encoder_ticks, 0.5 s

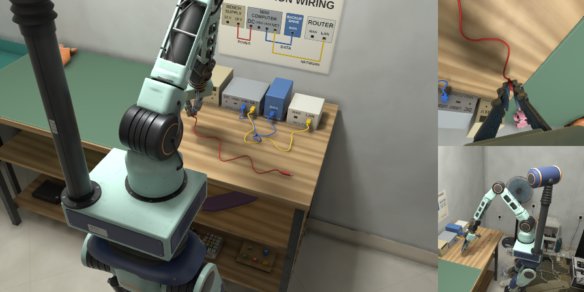R joints 8 40 19 117 29 5 -66, 543 139 87, 32 28 -91, -67 74 -2, 10. Torso joints 406. Base. Camera -594 -387 917, 74 27 -62, 36 -93 2
2134,2500,2264,3380,2378,2100,1297,10,406,0,0,2048

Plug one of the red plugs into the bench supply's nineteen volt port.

1892,2531,2025,3266,2496,2125,1519,0,406,0,0,2048
